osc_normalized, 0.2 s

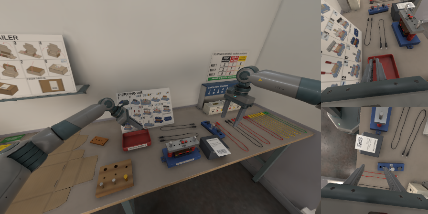R 534 -527 999, 0 1 -100, 100 5 0, 76. L 717 -22 896, 3 -64 -77, -100 -5 0, 11. Base. Camera 143 -23 1375, 84 -20 -50, -24 -97 0

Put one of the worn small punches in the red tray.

[0.000, 0.000, 0.000, 0.000, 0.000, 0.000, -0.19, -0.011, 0.004, -0.112, 0.000, 0.000, 0.000, 1.00, 0.000, 0.000, 0.000]
